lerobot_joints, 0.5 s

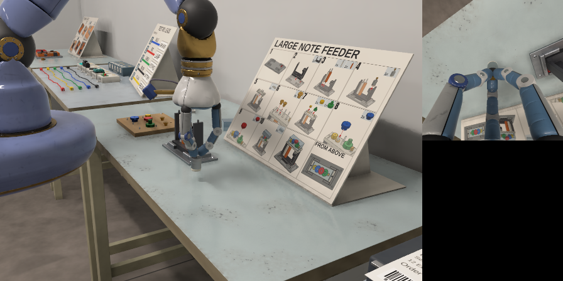R joints -6 39 -60 117 44 51 -111, 361 -263 70, -1 0 -100, 85 52 -1, 2, tips 0 -8 146, 8 5 146, -8 4 146. Torso joints 499. Base. Camera 10 -937 340, 47 82 -32, 87 -49 1
{"j1.pos": -6.0, "j2.pos": 39.5, "j3.pos": -59.5, "j4.pos": 117.1, "j5.pos": 44.3, "j6.pos": 50.6, "j7.pos": -110.5, "grip.pos": 1, "thumb_x.pos": 0.0, "thumb_y.pos": -8.5, "thumb_z.pos": 146.2, "index_x.pos": 7.8, "index_y.pos": 4.7, "index_z.pos": 146.4, "middle_x.pos": -8.4, "middle_y.pos": 4.4, "middle_z.pos": 146.1, "t1.pos": 499.4, "forward.pos": 0.0, "left.pos": 0.0, "turn_left.pos": 0.0}

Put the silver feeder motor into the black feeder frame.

{"j1.pos": -20.2, "j2.pos": 32.4, "j3.pos": -70.0, "j4.pos": 115.6, "j5.pos": 35.7, "j6.pos": 58.3, "j7.pos": -98.5, "grip.pos": 0, "thumb_x.pos": 0.0, "thumb_y.pos": 4.5, "thumb_z.pos": 139.5, "index_x.pos": -8.2, "index_y.pos": -4.3, "index_z.pos": 135.5, "middle_x.pos": 6.7, "middle_y.pos": -3.6, "middle_z.pos": 136.1, "t1.pos": 499.5, "forward.pos": 0.0, "left.pos": 0.1, "turn_left.pos": 0.0}
